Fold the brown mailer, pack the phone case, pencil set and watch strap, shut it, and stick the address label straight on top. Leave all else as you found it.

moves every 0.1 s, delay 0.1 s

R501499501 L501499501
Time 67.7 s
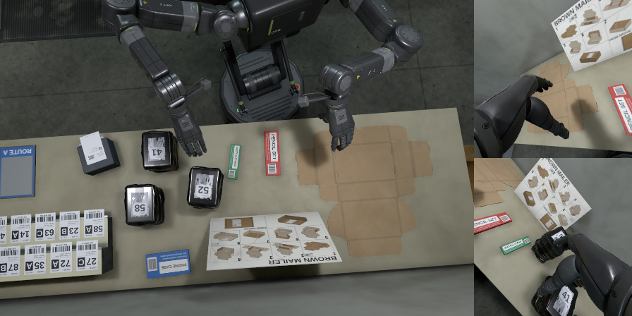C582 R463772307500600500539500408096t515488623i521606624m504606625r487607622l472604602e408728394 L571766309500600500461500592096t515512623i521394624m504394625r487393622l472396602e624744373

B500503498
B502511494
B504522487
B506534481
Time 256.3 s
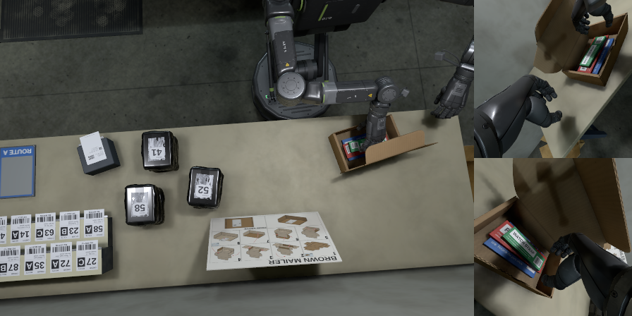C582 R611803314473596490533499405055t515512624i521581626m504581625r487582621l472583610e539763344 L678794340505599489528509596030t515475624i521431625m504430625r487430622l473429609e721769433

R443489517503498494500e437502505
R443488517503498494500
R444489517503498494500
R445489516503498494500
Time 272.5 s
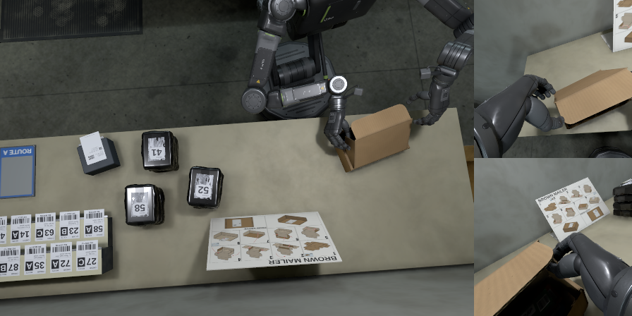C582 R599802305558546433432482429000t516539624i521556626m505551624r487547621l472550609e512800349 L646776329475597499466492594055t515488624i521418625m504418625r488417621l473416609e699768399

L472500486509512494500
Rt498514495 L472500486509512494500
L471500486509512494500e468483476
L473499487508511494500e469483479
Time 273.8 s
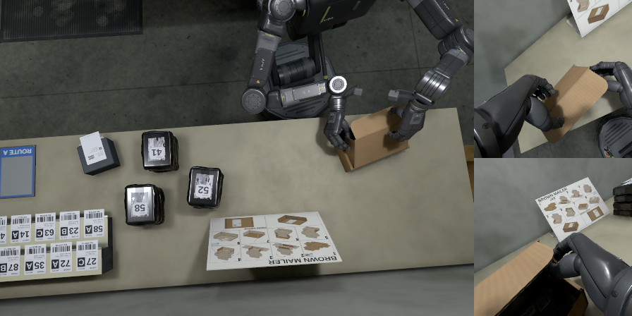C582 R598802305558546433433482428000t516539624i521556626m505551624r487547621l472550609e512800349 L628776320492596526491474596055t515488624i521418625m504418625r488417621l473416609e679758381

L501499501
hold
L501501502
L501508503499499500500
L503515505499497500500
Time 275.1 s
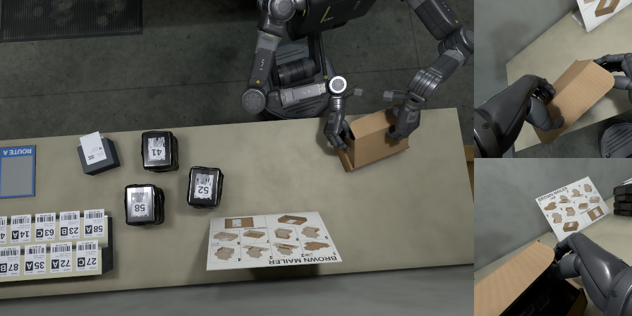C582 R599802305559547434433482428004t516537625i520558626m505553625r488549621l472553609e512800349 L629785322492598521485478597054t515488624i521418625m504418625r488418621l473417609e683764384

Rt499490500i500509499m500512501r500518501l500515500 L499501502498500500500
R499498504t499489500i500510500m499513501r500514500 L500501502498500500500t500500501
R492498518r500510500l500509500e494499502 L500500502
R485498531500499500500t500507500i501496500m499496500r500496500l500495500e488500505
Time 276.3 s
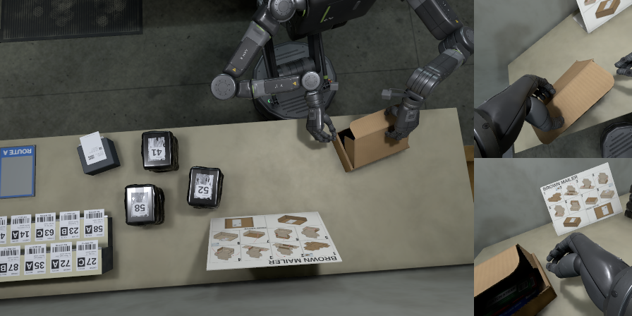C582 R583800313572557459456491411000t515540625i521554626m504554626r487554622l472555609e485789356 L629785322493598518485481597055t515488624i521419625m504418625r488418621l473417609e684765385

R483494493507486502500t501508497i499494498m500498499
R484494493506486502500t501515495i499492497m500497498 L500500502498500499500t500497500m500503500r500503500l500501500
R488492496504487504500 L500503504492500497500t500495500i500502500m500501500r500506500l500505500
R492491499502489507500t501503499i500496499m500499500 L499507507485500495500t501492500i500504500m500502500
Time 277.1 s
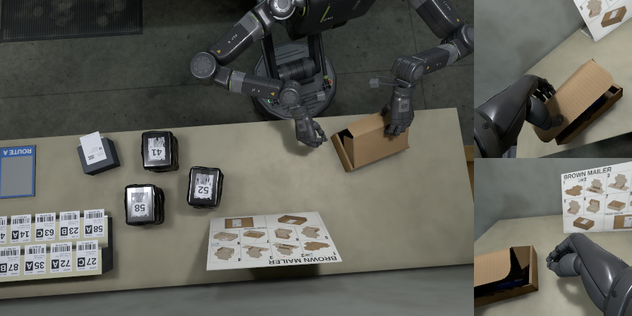C582 R574796311569572492490498400000t515543624i521552626m504551625r487551622l472553609e469772365 L628789324504599490485510598047t515483624i521421625m504421625r488425621l473423609e688769389

R497492500500490509500 L499511507481500493500t500493499i500505500m500503500r500503500l500503500e508510508
R497492500500490510500 L500512507481500493500t501493499i499505500r500503500l500503500e507510508
R497492499500490510500i500497499 L501511505482500494500t501493499i499505500m500503500r500503500
R497493499500490509500 L501511504483500494500t501493499i500506499l500502500
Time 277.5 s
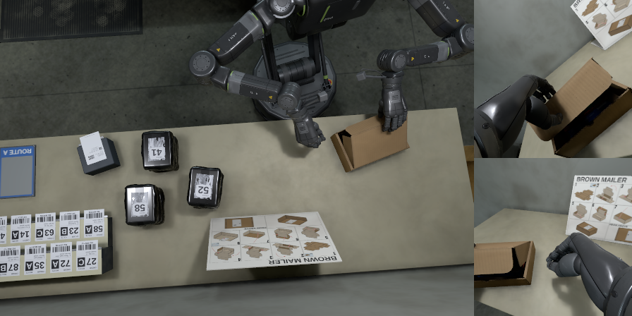C582 R572793311560580501505497400000t514543624i521552626m504551625r487551622l472553609e469768364 L628793326514592464487538592042t515480624i521423626m504425625r488428621l473426609e691773392

R497493500500490509500 L501511503483500494500
R497492500500490510500 L501511503482500493500t500493499m500502499r500502500l500502500
R497492500500490510500 L500511503482500494500
R497492500500490508500 L500510504483500494500i499505500m500501500e500513504
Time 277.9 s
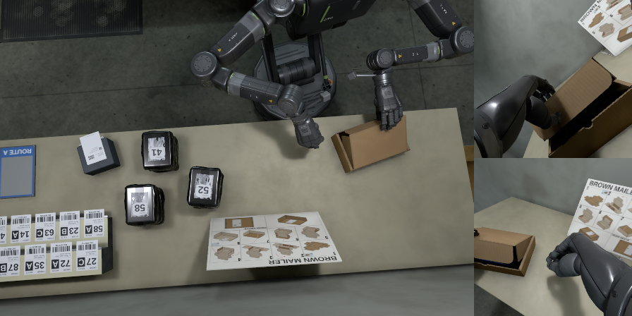C582 R570791310547588509520499402000t514543624i521552626m504551625r487551622l472553609e471766362 L628797326522579443492560580037t515478624i521425625m504427625r488430621l472428609e692779394

R499495500500494505500 L501506503489500496500t501494499i499506499m500501500
L501502501t501493499i500507499m500502500l500501500
Li500507499r500501500
Lt501495500i500505500m500501500
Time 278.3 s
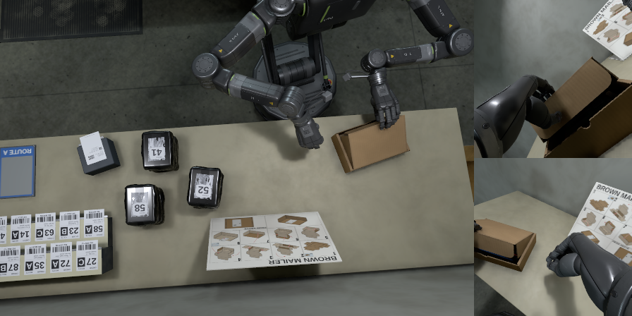C582 R569789310541590512527500404000t514543624i521552626m504551625r487551622l472553609e472765360 L628798326526570433495570571035t514477624i521425625m504428625r488431621l472429610e692782395

Lt501497500i500504500
Lt501499500
Re500496500 Li500503499m500499500
R502500500 Lt501500500
Lt501500500
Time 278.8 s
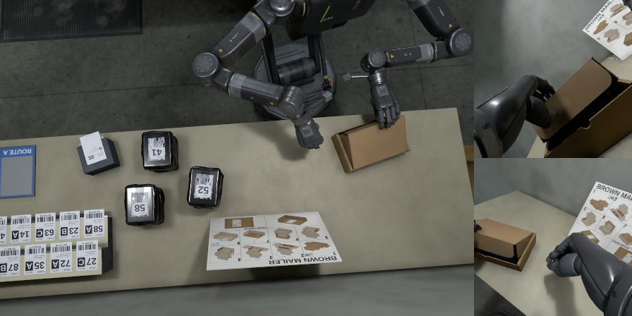C582 R569789310541591512527500404000t514543624i521552626m504551625r487551622l472553609e472764360 L628798326526570433495570571036t514477624i521426625m504427625r488432622l472430610e692782395

Li500502500
Lt501500500
hold
L502503501499501500500t501496500i500504500m500501500
L502507501498501499500t501490499i500507499m500503500
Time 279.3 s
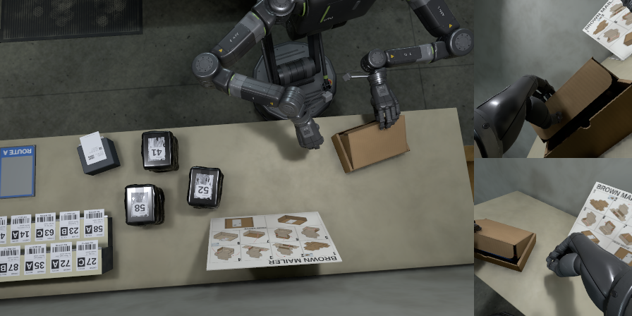C582 R569790310541590512527500404000t514543624i521552626m504551625r487551622l472553609e472764360 L628798326526570433495570571037t514478624i521425626m504427625r488432622l472430610e692783395

L502511501497501499500t502484496i499511498m500504499
L501512502496502499500
L500511503499502500500t501487497i500511498m500505499r500503500l500503500
L500510505505501502500t500497500i500508499m500503500
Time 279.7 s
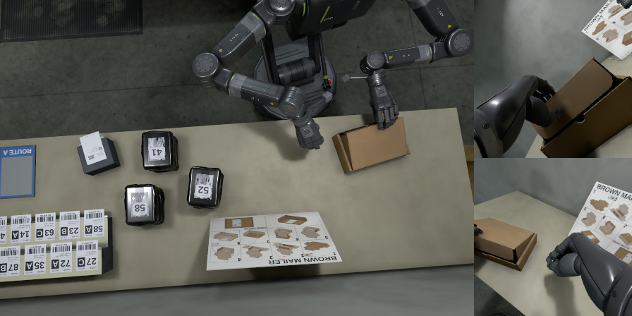C582 R569790310541590512527500404000t514543624i521552626m504551625r487551622l472553609e472764360 L628802326525567430497572569027t515470623i521428625m504430625r488432622l472430610e692785397

L501509506509500503500t499500500i500503499m500501500r500501500l500501500
L503509508510500503500t500501500i500499500m500498500r500498500l500498500e504496503
L505509509510500503500t500503500i500497500m500497500r500496500l500496500e506495504
L506508510510500503500t500504500i500497500m500497500r500496500l500496500
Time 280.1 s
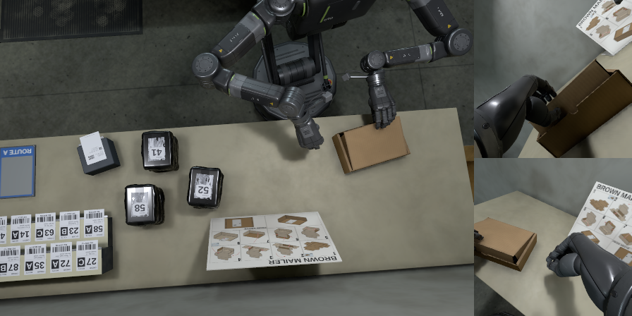C582 R569790310541590512527500404000t514543624i521552626m504551625r487551622l472553609e472764360 L628807329522575437495565576025t515469623i521428625m504431625r488433622l472431610e693786398

R501499502 L504508509510500504500t500504500i499498500m500498500r500496500l500496500
L502509505510500504500t500503500i499498500m500498500r500497500l500497500
Rt500503499i500498499 L501509502510500503500t500509501i500495500m500494500r500491500l500491500
Rt500503498 L501509502510500503500t500510501m500493500
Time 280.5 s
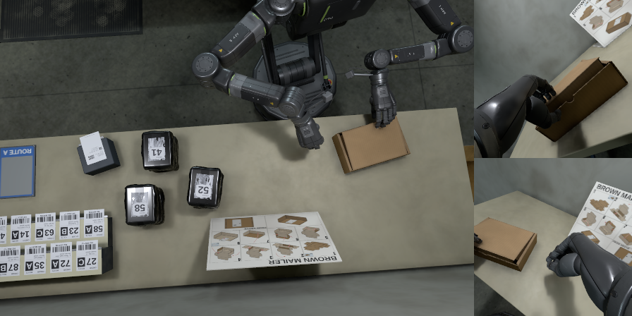C582 R569790310541590512527500404000t514543624i521552626m504551625r487551622l472553609e472764360 L629811332517585450492551585035t515474623i520423626m504425625r488428622l472426610e695785400

L500508502510500504500t500509501i501496500m500494500
L500509501510500503500t500505501m501497500
L500507501508500502500t500503501m500501501
Lm500503500
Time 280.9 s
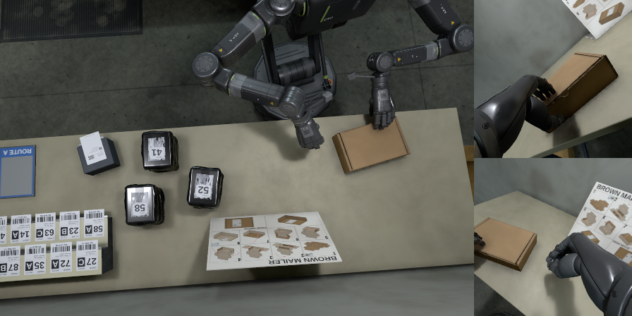C582 R569790310541590512527500404000t514543623i522552626m504551625r487551622l472553609e472764360 L629815333514591462490540591051t515484624i521418625m504418625r488421622l472419610e695785400

Ri500497499 L501495501m500503500e501494498
L501483501i500502500e502488496
L501471501i500502500m500502500e502485495
L500467501i500503500e500483494
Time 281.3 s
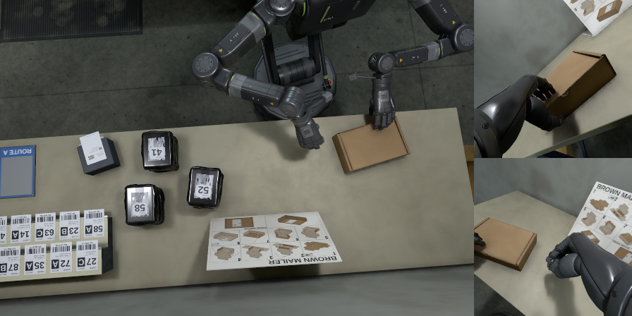C582 R569790310541590512527501404000t514542623i522552626m504551625r487551622l472553609e472764360 L629813333513593465489537592052t515486625i521418625m504420625r488421622l472419610e695782399

L500474501
L500486501
hold
Rt501504500i499497499
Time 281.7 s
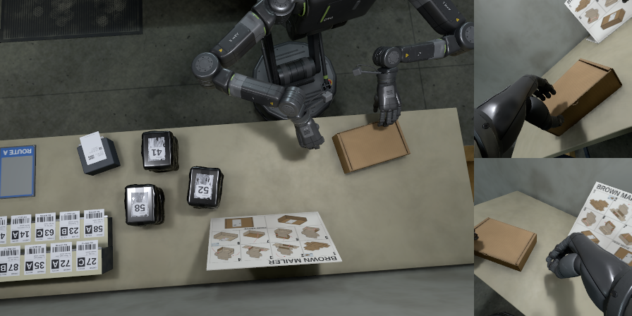C582 R569790310541590512527500404000t514542623i522552626m504551625r487551622l472553609e472764360 L628803333513593465489537592050t515486625i521421626m504421625r488421622l472419610e695777397

hold
Rt501504499 B500498499
B500493495
B499486490
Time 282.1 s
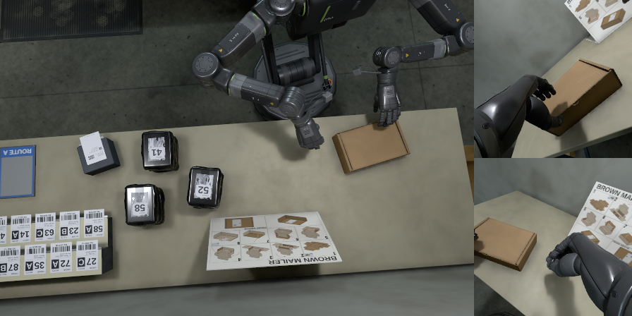C582 R569790310541590512527500404000t514543624i521552626m504551625r487551622l472553609e472764360 L628803333513593465490537592050t515486625i521421626m504421625r488421622l472419610e695777397

B499478484
L497499501500500500500 B499471478
B498465473
B497458468
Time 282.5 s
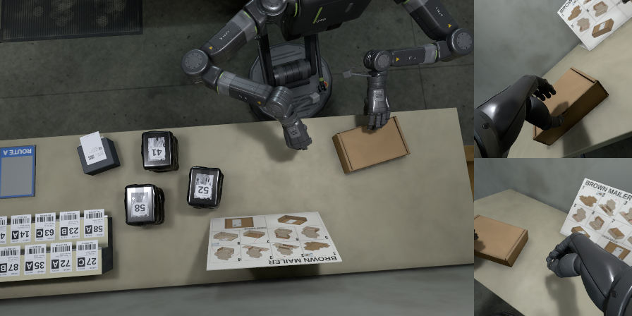C582 R555790309541591510523500403000t514543624i521552626m504551625r487551622l472553609e460764363 L616803329511593464494537593050t515486625i521421626m504421625r488421622l472419610e685777390

B497452464
L499498501 B497447460
B496444457
B496441455
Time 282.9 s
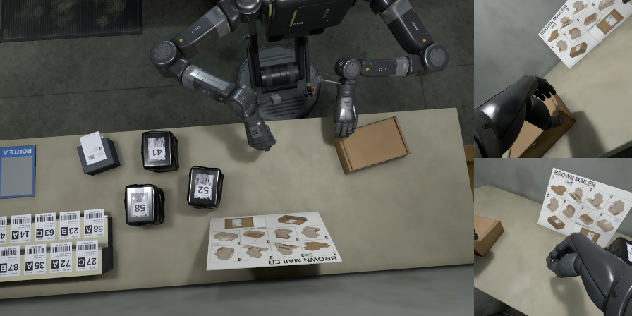C582 R522790307542591506512500401000t514543624i521552626m504551625r487551622l472553609e433764372 L584803321507593463503537593050t515486625i521421626m504421625r488421622l472419610e660777375

B496438452
B495436451
Ri500497499 B495434450
B495435451
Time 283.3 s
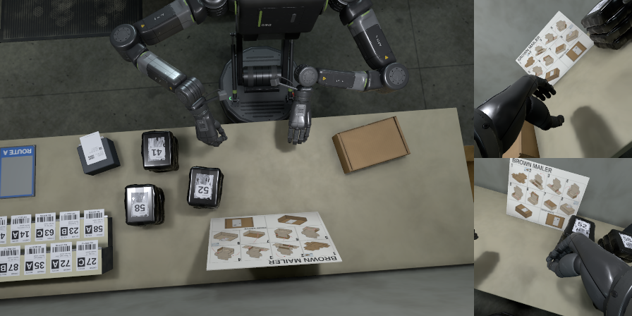C582 R472790312543590499496501400000t514543624i521552626m504551625r487551622l472553609e391764392 L536803316501593463518536591050t515486625i521421626m504421625r488421622l472419610e614777355

B495435451
B495437453
B496441455
B497444457
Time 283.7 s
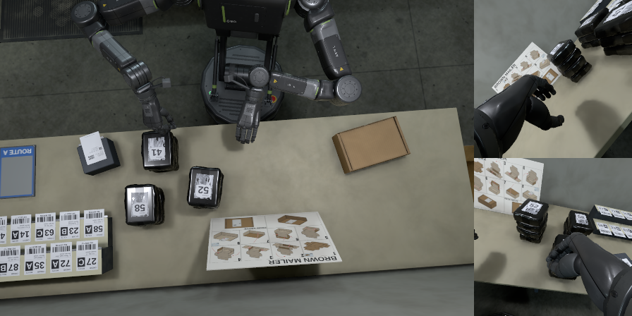C582 R433790322542590494484500401000t514543624i522552626m504551625r487551622l472553609e367764408 L497803318497593463529536588050t515486625i521421626m504421625r488421622l472419610e585777348

B497448460
B497454465
B497460470
R503498501 B498466474
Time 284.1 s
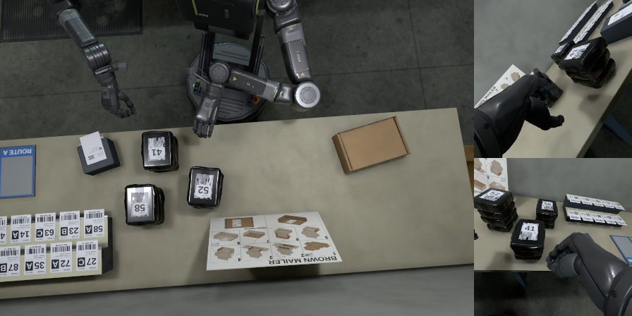C582 R398790335541590489472500404000t514543624i522552626m504551625r487551622l472553609e343764429 L461803323492593463540536584050t515486625i521421626m504421625r488421622l472419610e552777343

B499472478
B499479484
B499486490
hold
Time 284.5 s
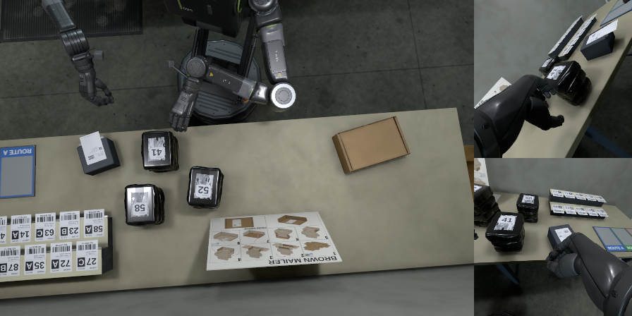C582 R380790345540590486466500406000t514543624i522552626m504551625r487551622l472553609e330764441 L442803329490593464545537581050t515486625i521421626m504421625r488421622l472419610e534777342

hold
hold
hold
hold
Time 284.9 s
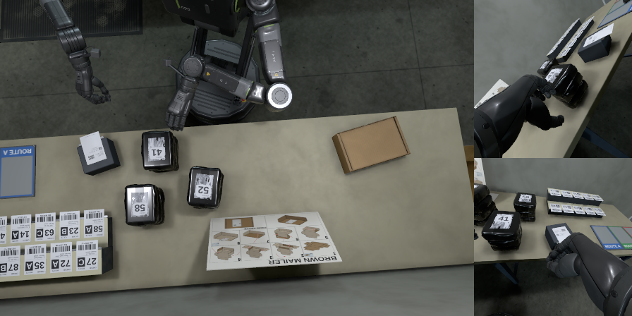C582 R378790346540591486465500406000t514543624i522552626m504551625r487551622l472553609e329764443 L440803329489593464546537581050t515486625i521421626m504421625r488421622l472419610e532777342

hold
hold
hold
hold
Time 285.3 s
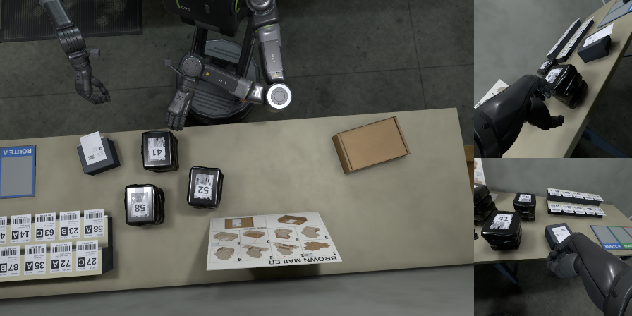C582 R378790346540590486465500406000t514543624i522552626m504551625r487551622l472553609e329764443 L439803329490593464546537581050t515486625i521421626m504421625r488421622l472419610e531777342

R496502497494496504500t500502499i499498499m500501500r500501500l500501500
R490506494487492507500t500495500i500505500m500507500r500507500l499507501
R487508493484490508500t500486500i501512500m500510500r500512500l499510500
R487508493484490508500t500484501i500512500m500514501r500514500l499511500
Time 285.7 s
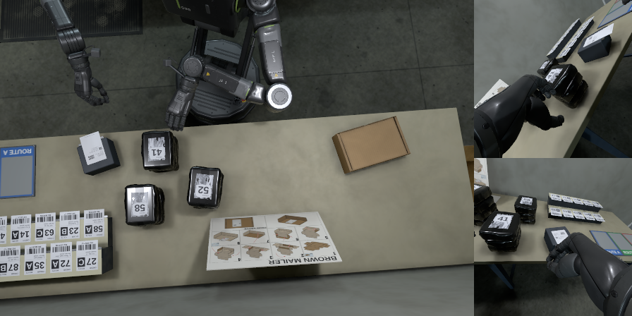C582 R375791344537591480471491405000t514542624i521553626m504553625r487553622l472555610e329765446 L440803329490593464546537581050t515486625i521421626m504421625r488421622l472419610e531777342

R487508493485491508500i499511500r500510500l501510499
R487508493485491509500t501495500i499505499l501507500
R487508493484491509500i500502500
R487508493484491508500l500502500
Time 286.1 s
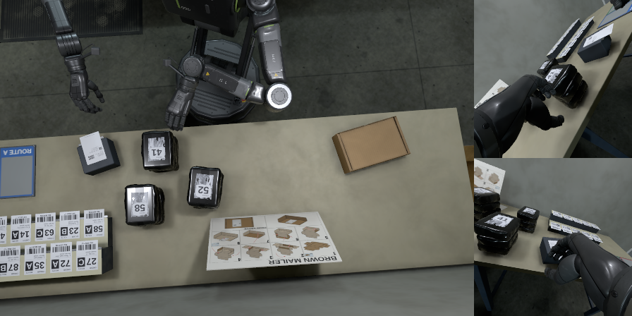C582 R369795340530588464487467407025t514527624i521567625m504567626r487567622l473568609e328767453 L440803329490593464546537581050t515486625i521421626m504421625r488421622l472419610e531777342

R487508492484490508500
R488508492485490508500
R490507494488492507500
R492504496491495505500
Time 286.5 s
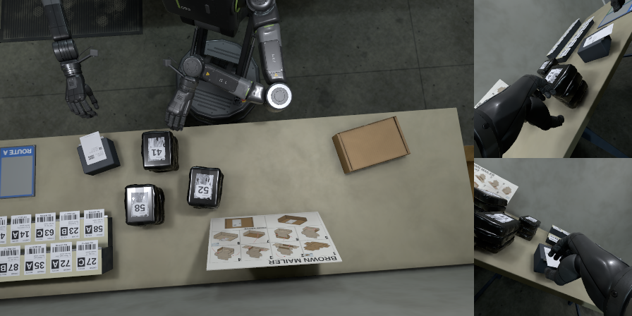C582 R363799336527582449505446416026t515526624i521567626m504567626r487568622l473570609e328768456 L440803329490593464546537581050t515486625i521421626m504421625r488421622l472419610e531777342

R494503496492496504500
R494504496492495505500
R493505495491494506500
R492506495490493506500
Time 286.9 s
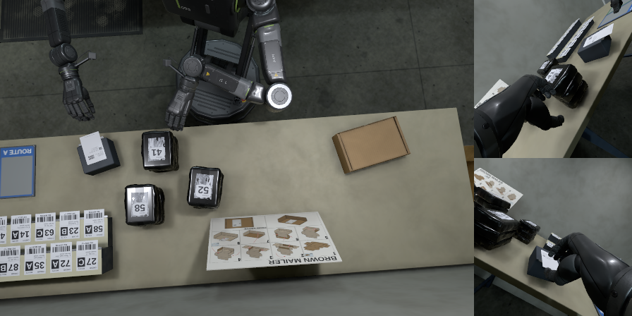C582 R360801333525576441515436424026t515526624i521567626m504567626r487568622l473570609e329772455 L440803329490593464546537581050t515486625i521421626m504421625r488421622l472419610e531777342

R490506494488492507500
R488507493486492507500
R487507493485492508500
R486508493485491508500
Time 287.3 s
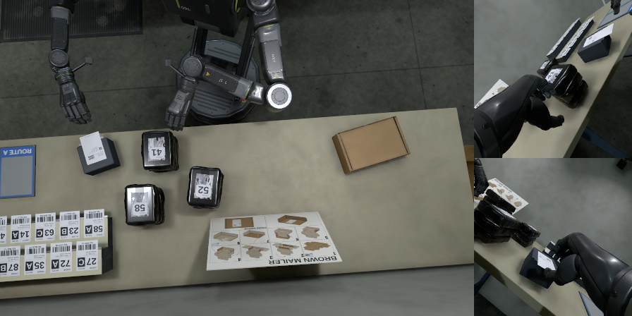C582 R355803330526568432528427438026t515526624i521567626m504567626r487568622l473570609e334790454 L440803329490593464546537581050t515486625i521421626m504421625r488421622l472419610e531777342

R490506494489493506500
R496503497494497503500
hold
hold
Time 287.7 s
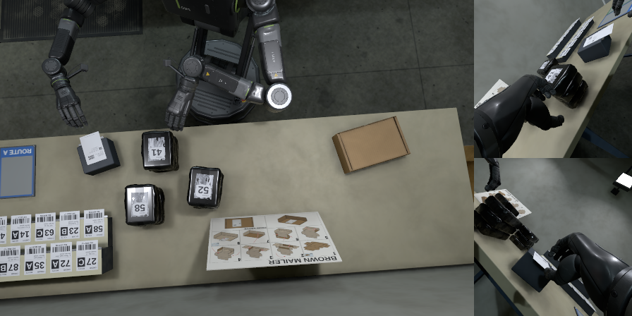C582 R351806327528558424539420453026t515526624i521567626m504567626r487568622l473570609e341803449 L440803329490593464546536581050t515486625i521421626m504421625r488421622l472419610e531777342

hold
hold
hold
R502497501
R502497501
